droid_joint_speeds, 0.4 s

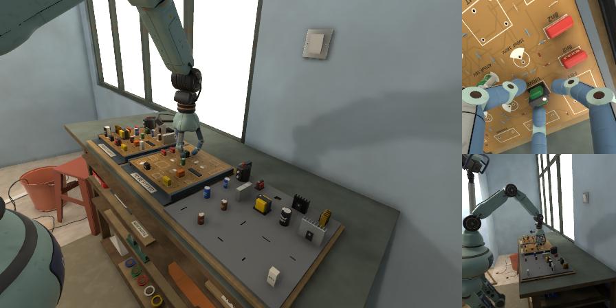R joints -20 43 91 -3 38 -8, 505 188 853, 0 1 -100, 87 49 1, 37, tips 0 -27 147, 22 13 146, -23 13 146. Torso joints 291. Base. Camera 64 -404 1197, 69 59 -42, 68 -73 9

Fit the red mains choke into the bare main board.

[0.02, -0.09, 0.02, 0.01, 0.07, 0.02, 0.73, 0.000, 0.000, 0.000, 0.000, 0.000, 0.000, 0.000, 0.000, 0.000, 0.000, 0.000, 0.000, 0.000]
